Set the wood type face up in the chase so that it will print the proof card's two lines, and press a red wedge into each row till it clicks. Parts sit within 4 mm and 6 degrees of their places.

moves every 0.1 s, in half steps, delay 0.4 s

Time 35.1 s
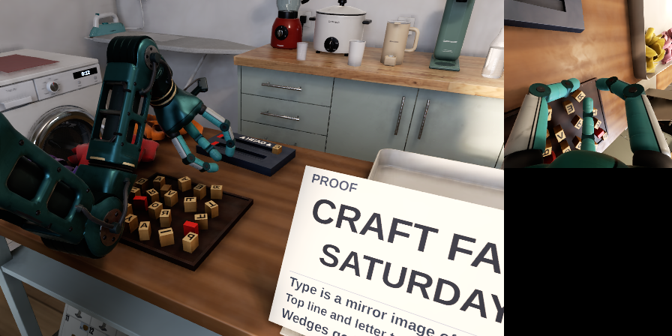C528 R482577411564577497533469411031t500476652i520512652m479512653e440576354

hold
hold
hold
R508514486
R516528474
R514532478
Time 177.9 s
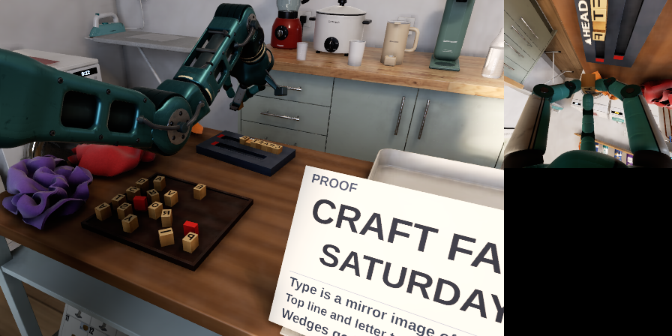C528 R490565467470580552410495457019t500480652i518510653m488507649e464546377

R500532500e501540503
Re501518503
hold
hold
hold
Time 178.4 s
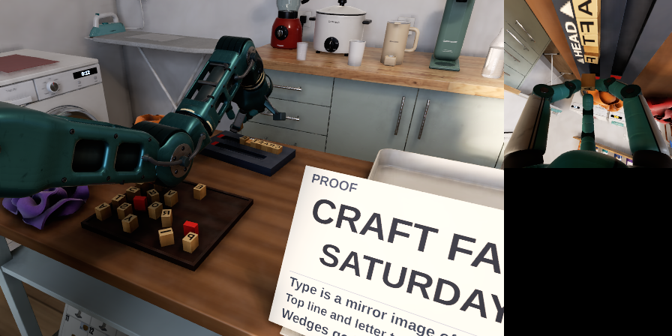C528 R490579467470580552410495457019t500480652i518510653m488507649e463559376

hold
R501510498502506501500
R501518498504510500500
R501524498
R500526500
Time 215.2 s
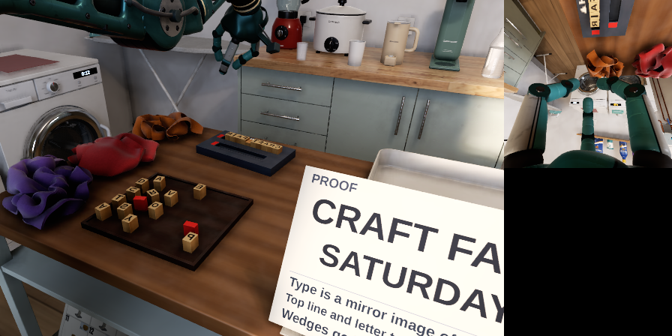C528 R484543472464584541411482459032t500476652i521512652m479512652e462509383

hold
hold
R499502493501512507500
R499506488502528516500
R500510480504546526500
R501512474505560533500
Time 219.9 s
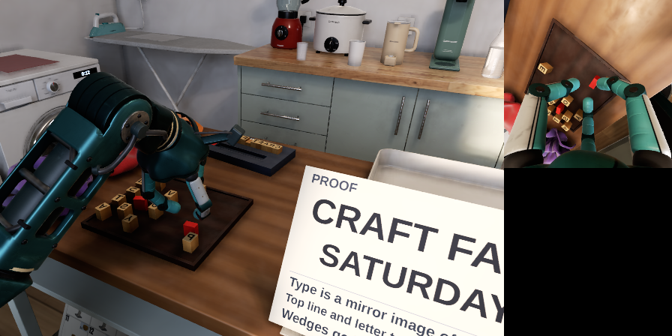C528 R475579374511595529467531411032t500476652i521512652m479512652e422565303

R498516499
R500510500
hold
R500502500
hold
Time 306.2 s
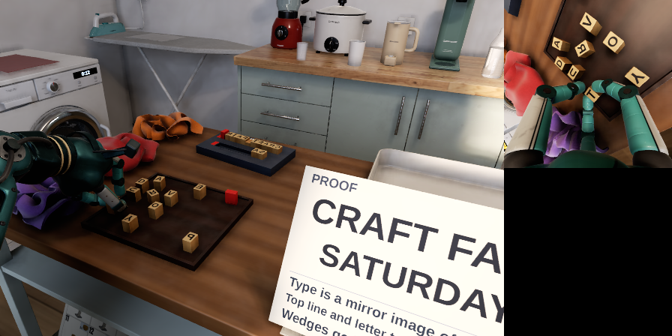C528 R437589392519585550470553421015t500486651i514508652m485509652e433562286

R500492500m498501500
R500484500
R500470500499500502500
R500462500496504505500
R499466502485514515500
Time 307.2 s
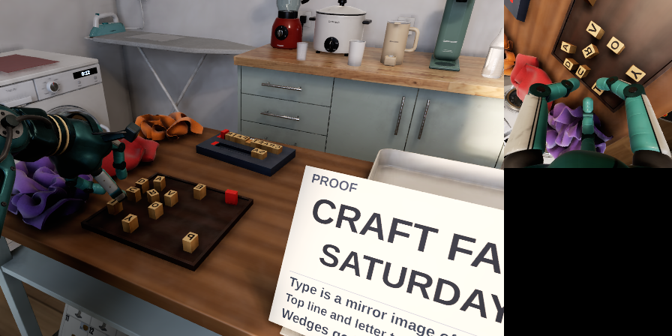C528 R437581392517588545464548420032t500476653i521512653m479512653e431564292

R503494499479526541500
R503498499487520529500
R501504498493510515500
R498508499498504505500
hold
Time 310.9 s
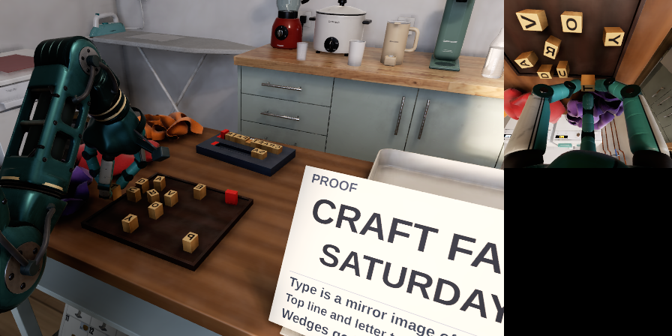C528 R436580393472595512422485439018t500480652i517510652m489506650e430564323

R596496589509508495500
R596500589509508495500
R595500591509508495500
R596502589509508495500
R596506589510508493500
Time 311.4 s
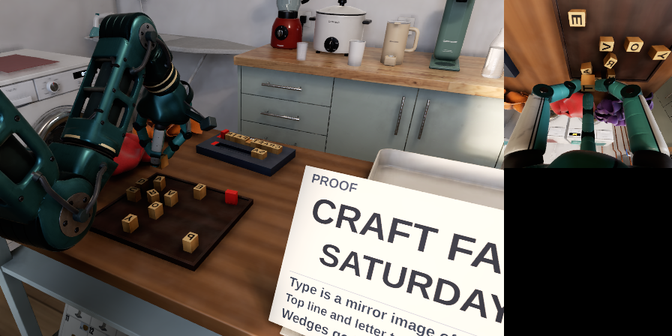C528 R456574412475595519419490443018t500480652i517510652m489506650e438559340

R594510588510508493500
R588512583510508493500
R578518575509508495500
R556528556506506496500
R527538528
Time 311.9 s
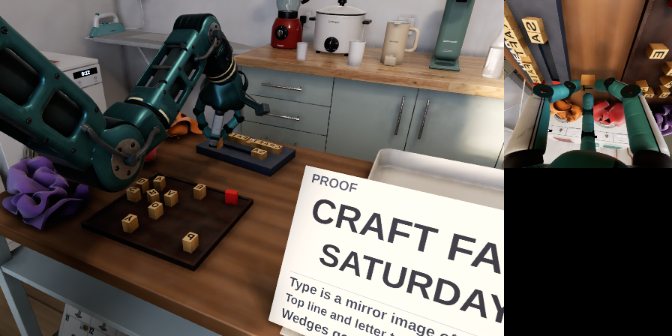C528 R482575436480594526415496448018t500480652i517510652m489506650e451548356

R506538507503502497500
R498526499
R498512499
R500506500
R500506500
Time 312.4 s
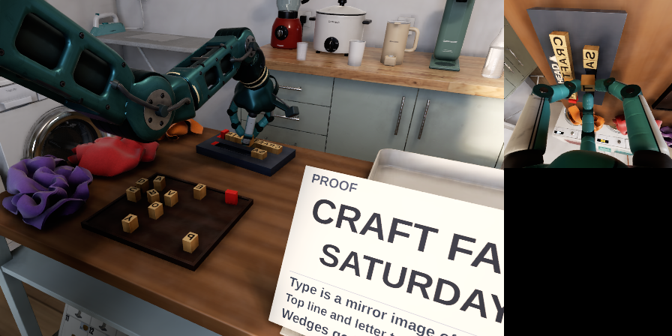C528 R496581450483594530413500451018t500480652i517510652m489506649e460535366

hold
hold
hold
R501506498500500496500
R503510497499502493500
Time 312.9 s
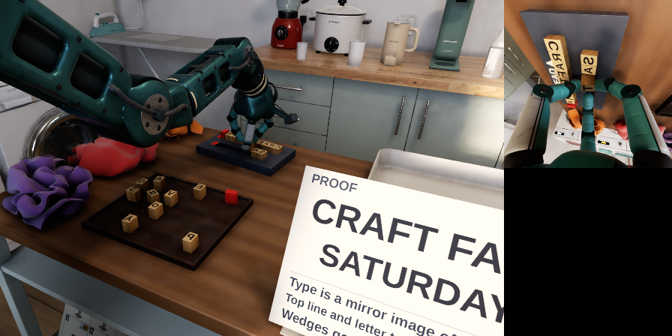C528 R496584450484593532412501452018t500480652i517510652m489506649e459536365

R503512499
R500508500
R497504497
R496502494497500501500
R500502500489500506500
R504506506482500512500
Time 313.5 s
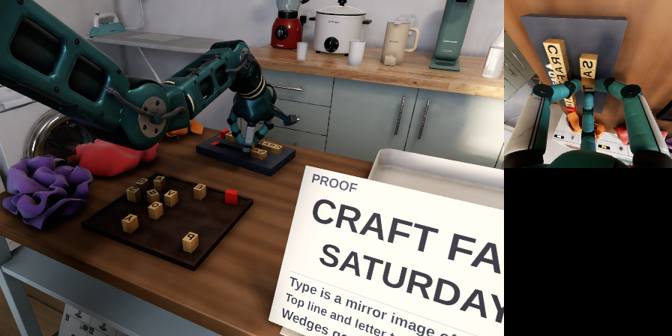C528 R497586449487594531412504452018t500480652i517510652m489506649e458537365

R506508507479500513500
R507508503483500510500
R508506501489500506500
R507504499494500504500
R504502500
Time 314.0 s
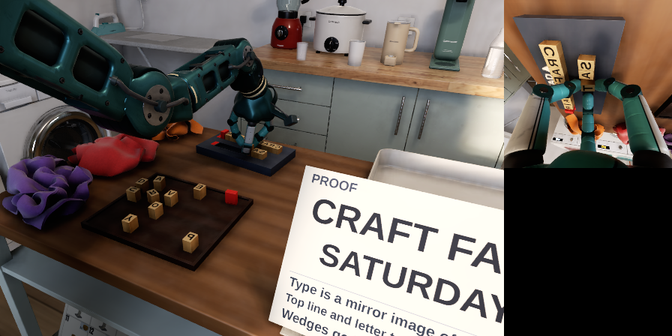C528 R497587449483595525412497452018t500480652i517510652m489506649e460532368

hold
hold
Rt500504499i496497499
Rt500501500i499499500
R500500500t500499500i501500500m499500500
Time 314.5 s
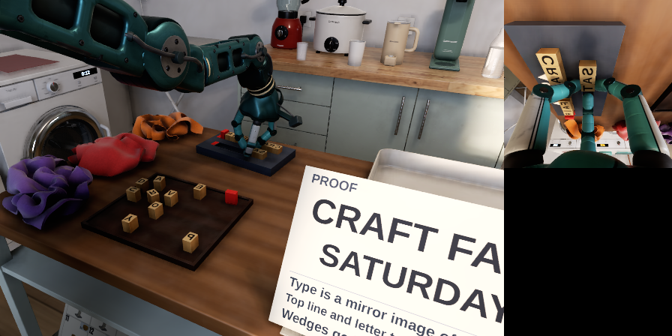C528 R498588450477596516413487453018t500480652i517510652m489506649e464520375

Rt500499500m499501500
R500500500t500498499i502501499m498501500
R498498499t500497499m497502500
R498492499i502501500
R497484501t500499500m496502501
R497470501m495503502
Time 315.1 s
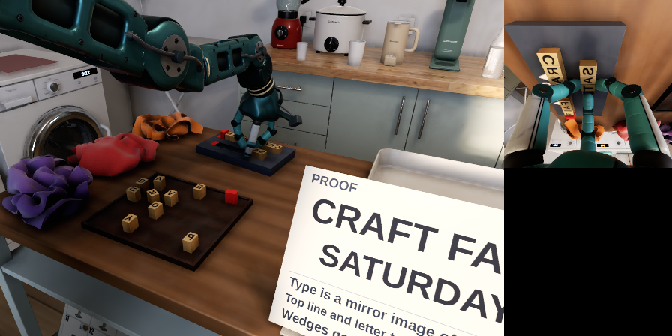C528 R498588450478596516413487453020t500479652i518511652m488507649e464520375

R494460495501498498500t500500501m495503502
R478466481501492492500m496502502
R460478467501488487500m497502501
R443488452502484481500m498501501
R431490443504480477500
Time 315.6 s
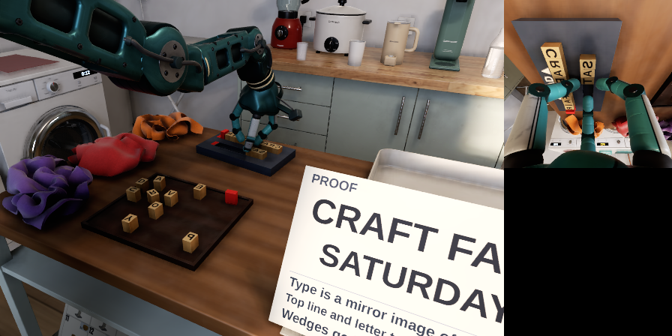C528 R498583450478596516413488453028t500476652i520512652m483510651e464522374

R423492433507476475500
R414490424509474471500
R404492415511470470500
R399494413514470469500
R400498411516470470500
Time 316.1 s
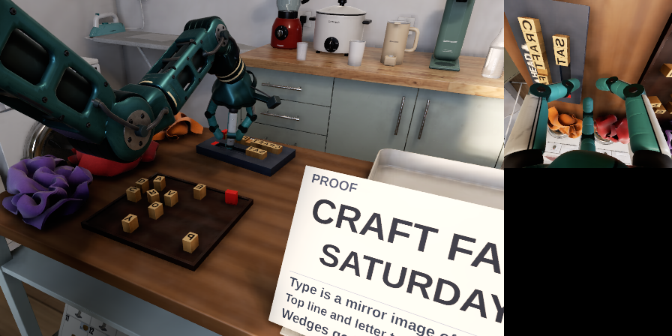C528 R485578439491598517419503442031t500476653i520512652m479512652e453541363

R400500411518470471500
R405502414519470473500
R414504422517472477500
R428508435517478481500
R445512451513482486500t500499500
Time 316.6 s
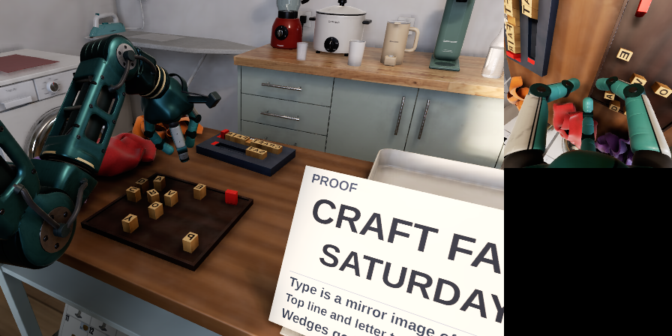C528 R461576417513594531441532426031t500476653i520512652m479512652e434561335

R464512468508488493500
R482512486503494497500
R495510498
R499508502
hold
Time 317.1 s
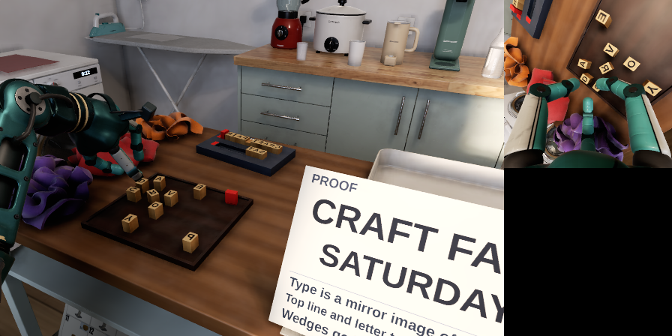C528 R442577400522585547465552422031t500476653i520512652m479512652e429565301

hold
hold
R504516511
R511532520
R509536519
R504532511
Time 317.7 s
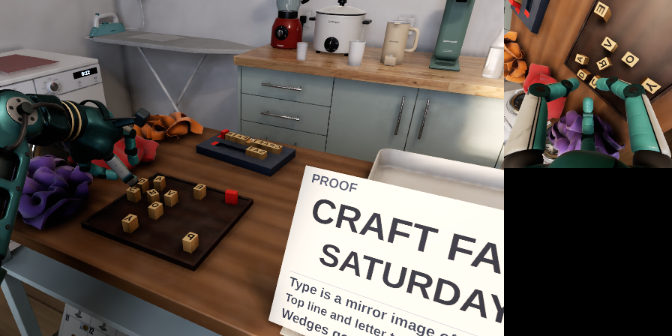C528 R441578399522585548466553422031t500475653i520512652m479512652e430564297

R501526503
R501522498
R500516500
R500510500
R500506500
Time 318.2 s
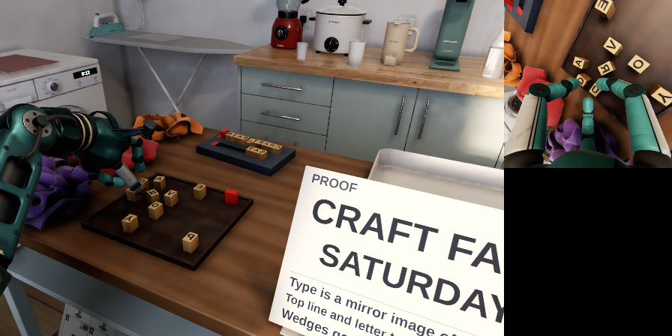C528 R442585403522585548466553422031t500475653i520512652m479512652e429565298

hold
hold
hold
Rt500505500i496498500m504497500
hold
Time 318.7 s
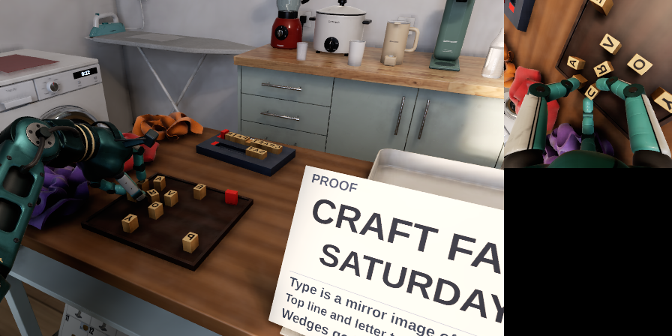C528 R442589402522585548466553422031t500475653i520512652m479512652e429564297

Rt500505500i496498500m505497500
Rt500505500i501500500m501500500
Rt500502499i497498499m504498498
Rt500503498i493496497m507496496
Rt500502498
R499498502
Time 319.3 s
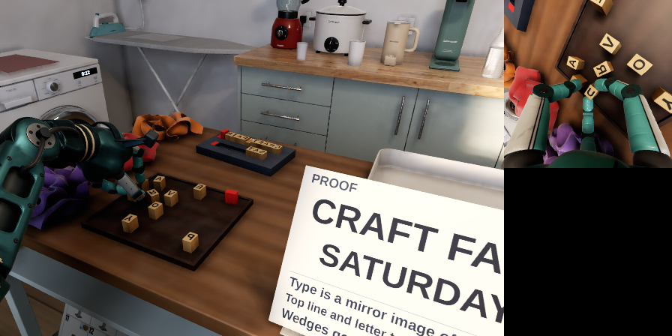C528 R442589402522585548466553422024t500480653i518510653m482510653e429564297

R500494500
R500486500
R500472500
R502456501501502503500
R507450499502512510500
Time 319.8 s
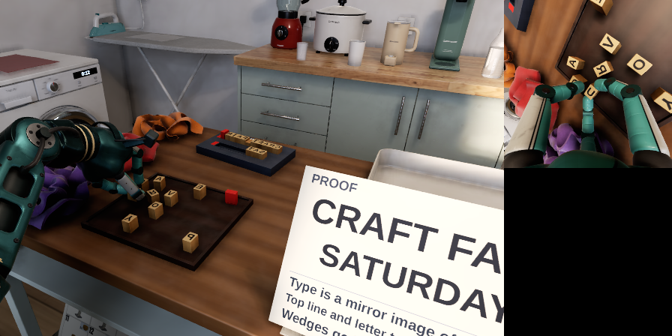C528 R442589402522585548466553422020t500485651i518510652m483510652e429564297

R516454498504526521500
R526468496508546541500
R532484492512564556500
R531494490518572563500
R526498490519574565500
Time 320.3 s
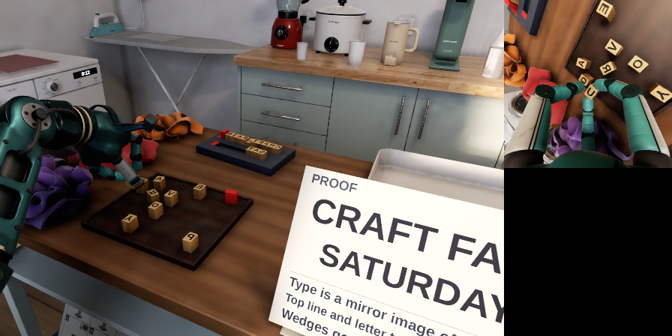C528 R443580402520585548462552424020t500485650i518510652m483510652e429565300

R520500494522574567500
R513500499525572566500
R509500504527570567500
R506498507527570567500
R505498509527570567500
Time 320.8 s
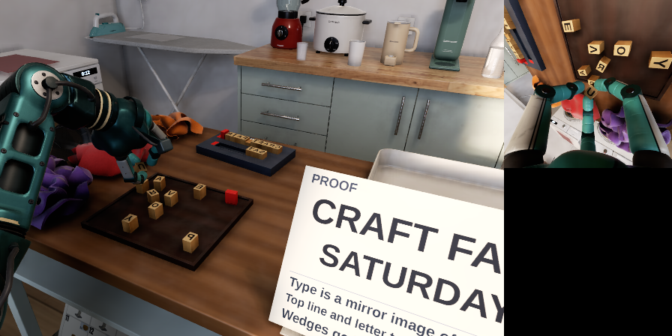C528 R449576400505585552410526466020t500485650i518510652m483510652e428565308

R503500512528570570500
R505500513528570570500
R505500513526570569500
R507500514524570570500
R508502512521570571500
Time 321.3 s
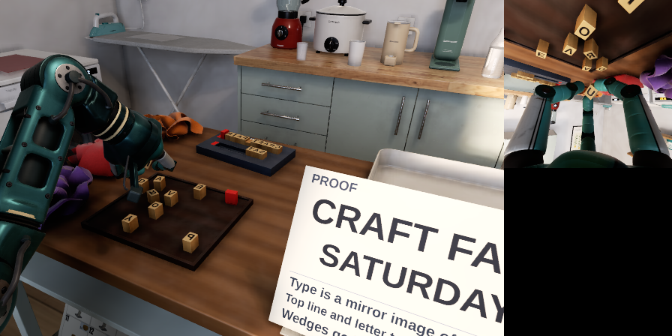C528 R452575402497569572410467528020t500485650i518510652m483510652e429565311

R508502512518570572500
R508500512516570571500
R509500513514570572500
R509500513510570575500
R510500511508570576500
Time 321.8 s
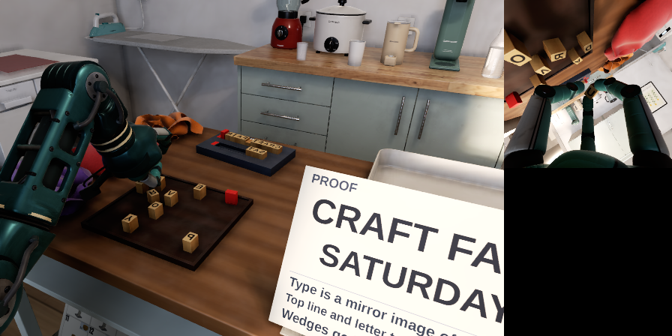C528 R453574406510552585477418553020t500485650i518510652m483510652e429565312

R508502510506568575500
R508502510505568577500
R508502510502566578500
R511502509498566578500
R511502509498564578500
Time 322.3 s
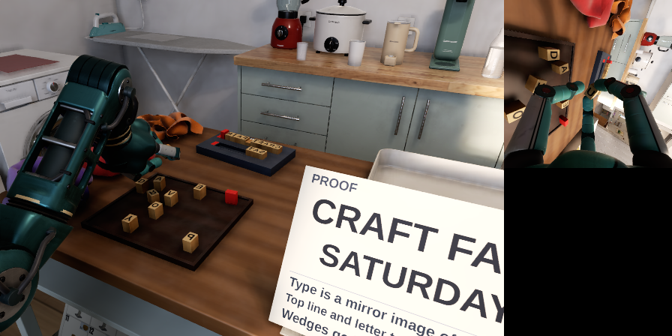C528 R456574409529556578561427530020t500485650i518510652m483510652e431565317

R514502508496564577500
R517502510495564579500
R520502509494562581500
R523504508494560581500
R524506504493558578500
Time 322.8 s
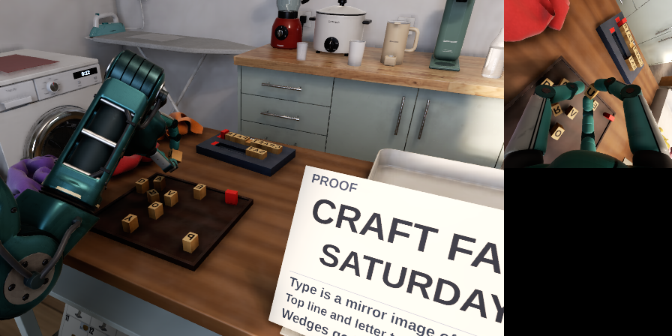C528 R458575411525576561597486478020t500485650i518510652m483510652e435564322

R521510503494554572500
R513526499494538552500
R505544498496520529500
R501552498500508511500
R500548500
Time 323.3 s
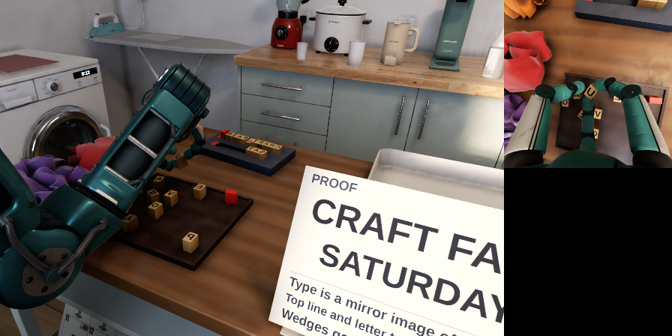C528 R463576413494587549558543431020t500485650i518510652m483510652e441563325

R500530500
hold
hold
hold
hold
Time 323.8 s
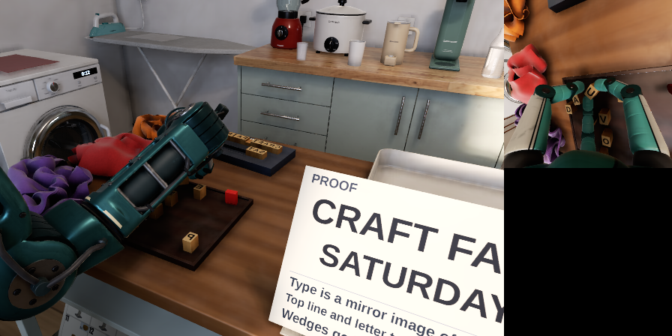C528 R464586413481585549531553421020t500485650i518510652m483510652e440564322

hold
hold
R500504500
R501506498
R501506498
R500504500
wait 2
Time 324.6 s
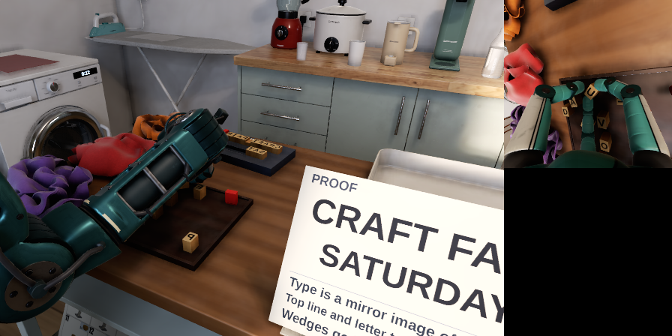C528 R464588413481585550531553421020t500485650i518510652m483510652e439564321

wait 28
Ri494497497m505497498
Rt500496501i498499498m502499499
R499500502t500493502i502501500m497502500
Rt500492502i503502501m496502501
Rm496502500
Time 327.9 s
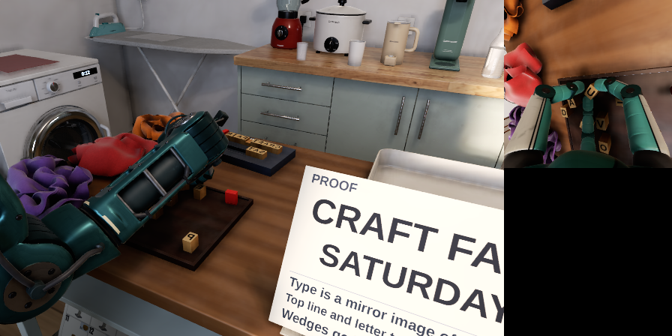C528 R464589413481585550531553421020t500485650i518510652m483510652e439564321

R499498502i502501500
R499492502
R500484500
R500470500500496496500
R498462499499488488500
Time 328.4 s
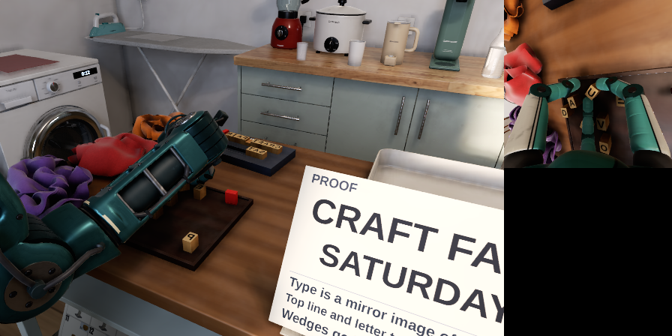C528 R464589413481585550531553421031t500476653i521512653m479512652e439564321

R493468497498470471500
R490480493496452450500
R493488492496438437500
R497492492497432429500
R504496495500432428500
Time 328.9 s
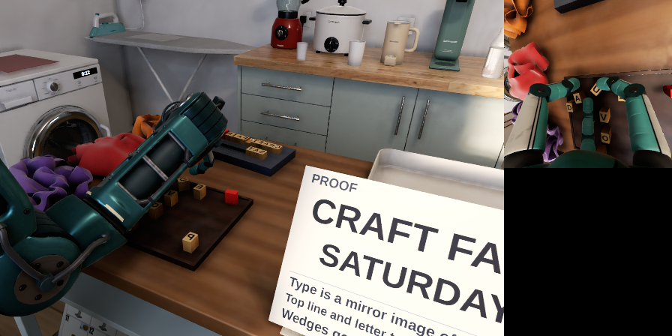C528 R464582413484586548539550423032t500476653i521512652m478512652e440563323

R511496500503434425500
R516494507505434425500
R518490513508434424500
R520488518508434424500
R520488520508434424500
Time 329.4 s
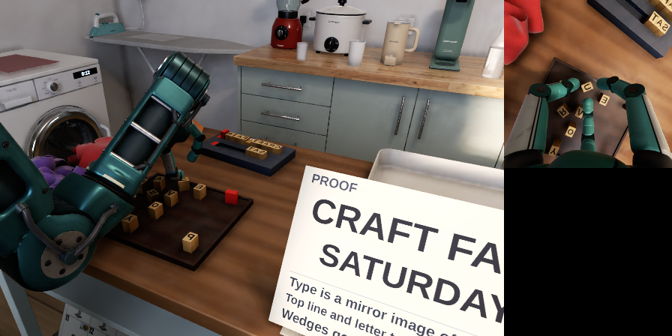C528 R464580411513588545592507462032t500476653i521512652m478512652e442562329

R515488520504432427500
R512488518501430428500
R507488519497428429500
R503490517492426431500
R498492514486426433500
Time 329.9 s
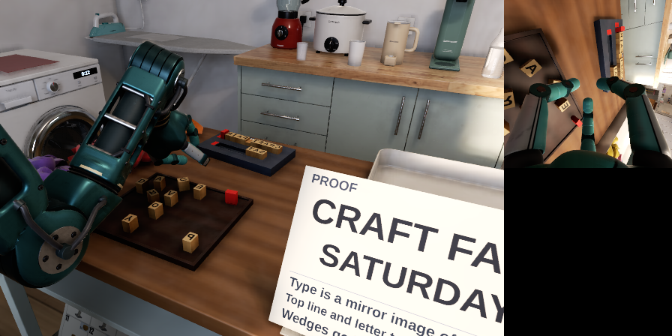C528 R470577415533569564585449511032t500476653i521512652m478512652e439562330

R495494511480424436500
R490496507474422440500
R488500503471422443500
R486504498466422448500
R484508493462420452500
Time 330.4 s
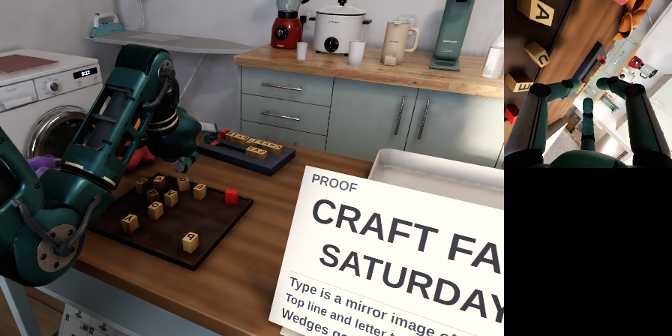C528 R471573420521554582509416553032t500476653i521512652m478512652e438562330

R484510486459420455500
R487512481455422458500
R490510478456430465500
R495506478460440471500
R496506479468454479500
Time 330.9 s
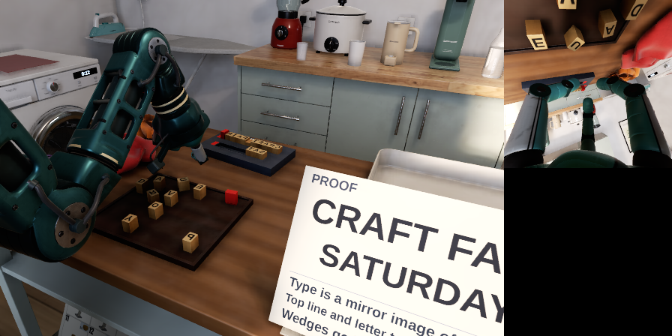C528 R467574419494573568433447551032t500476653i521512652m478512652e439560337

R498506484476466485500
R500508491486482492500
R499508497
R500506500
R500504500
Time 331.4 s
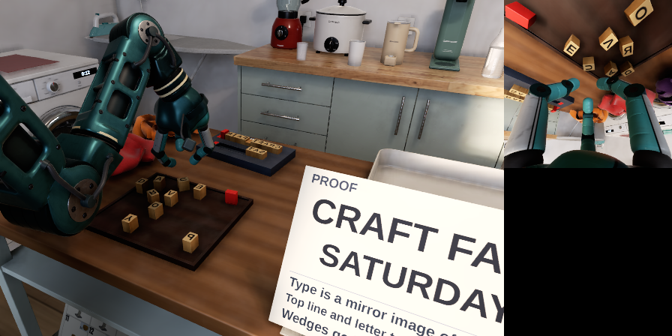C528 R465577414488593535404480520032t500476653i521512652m478512652e439557344

hold
R501502498
hold
hold
R497516507500498500500
R494532513
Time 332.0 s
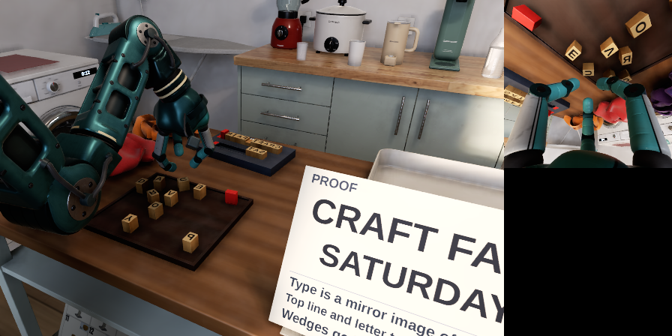C528 R465578412489595529402485513032t500476653i521512652m478512652e439557345

R493538510500498500500
R496534505
R499528502
R500520500
R500516500
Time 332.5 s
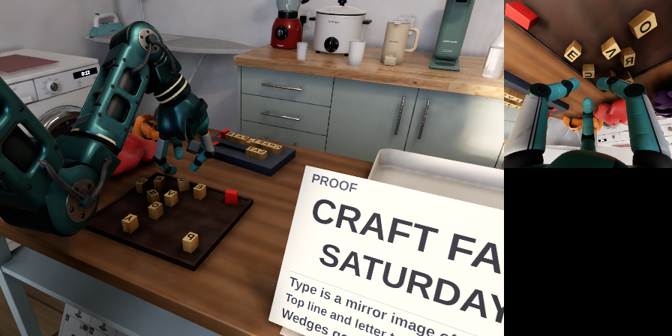C528 R465580413489595529402485512032t500476653i521512652m478512652e438557344

R500510500
R500506500
hold
hold
hold
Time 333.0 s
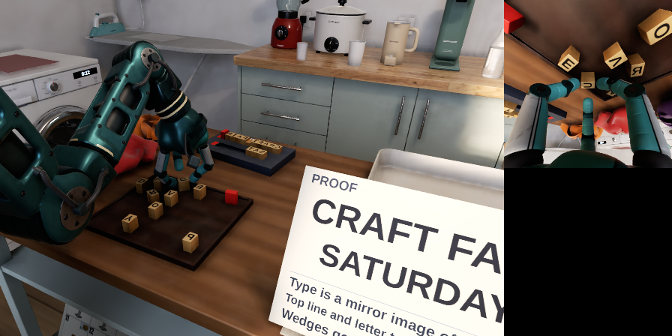C528 R464588414489595528402485512032t500476653i521512652m478512652e437558342

Rt500505500i496498500m504498500
hold
Rt500505500i496498500
Rt500501500i499500500m504498500
Rt500503499i497498499m502499500
Rt500506497i493496496m505497497
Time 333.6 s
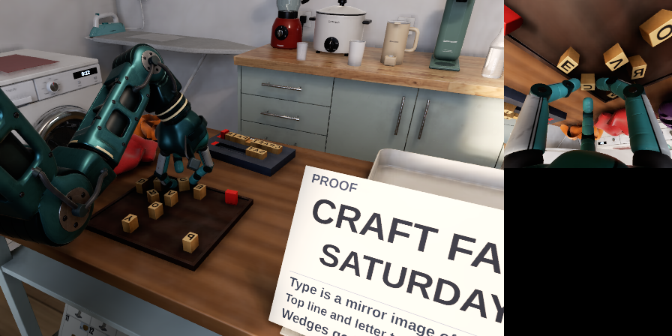C528 R464589414489595529402485512028t500479653i520511652m480512652e437558341

R500498500
R500492500t500506498i492496497m504498498
R500480500
R500464500
R504452506500498500500
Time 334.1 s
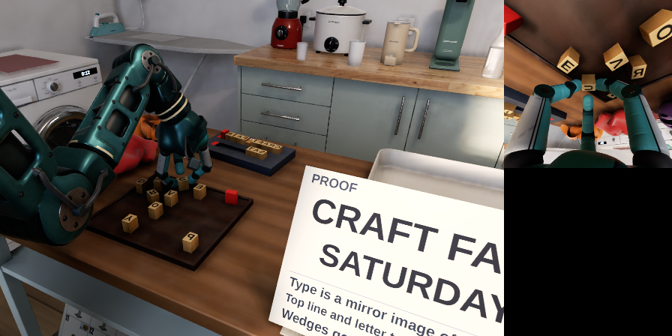C528 R464589414489595529402485512021t500481652i518510652m486508651e437558342

R511446516501492498500
R527454536502482496500
R548468563503470493500
R565484584505462489500
R572494594508458488500
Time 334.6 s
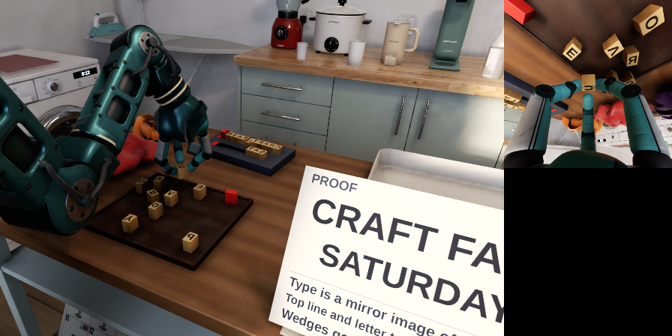C528 R464580415489595529402485511019t500481653i518510652m488507650e438557344

R573500596509456489500
R572504594511456490500
R567512585513460491500
R556522571512466492500
R540532548509478495500
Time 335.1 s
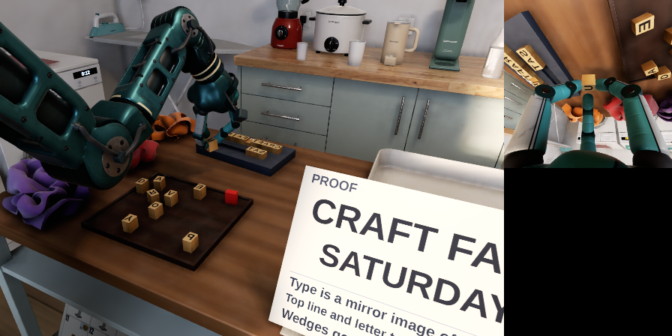C528 R479574434487595528402493480019t500481653i518510652m488507650e446548357

R518540523506490496500
R504536506
R498524499
R498512499
hold
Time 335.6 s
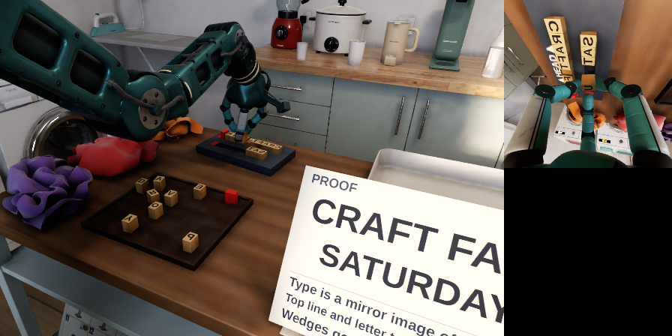C528 R492578451484594530412500453019t500481653i518510652m488507650e457535367

hold
R500502500
hold
hold
hold
